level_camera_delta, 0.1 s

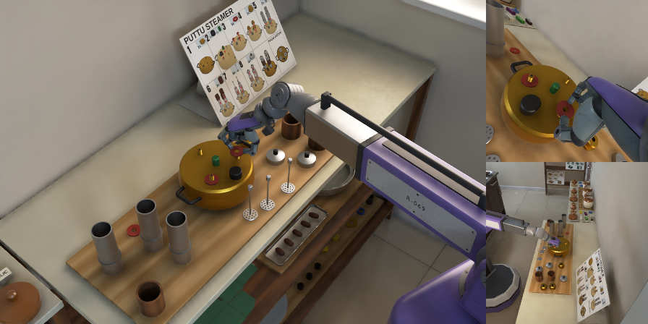R -23 1029 1061, -7 99 -10, -93 -3 36, 10, tips 18 26 104, 18 69 105, 7 33 70, -8 28 65, -17 30 57. Base. Camera 1148, -1 71 70, 100 1 0

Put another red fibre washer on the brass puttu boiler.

R500504500495500504490t500506498i501495498m500499500r500500499l501500501 B500500500
